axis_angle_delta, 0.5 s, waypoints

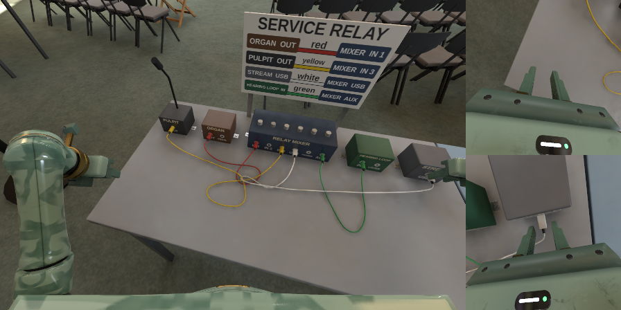R 452 -673 71, 35 -10 -93, -24 -97 1, 33. L 418 352 145, 39 -1 -92, -1 -100 1, 31. Base. Head 0 52. Camera 119 0 618, 61 0 -79, 0 -100 0

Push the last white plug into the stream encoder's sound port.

right position: -7.2 2.2 5.5; rotation: 0.89 0.01 0.45 0.2
left position: 0.0 0.0 0.0
base: 0.0 0.0 0.0
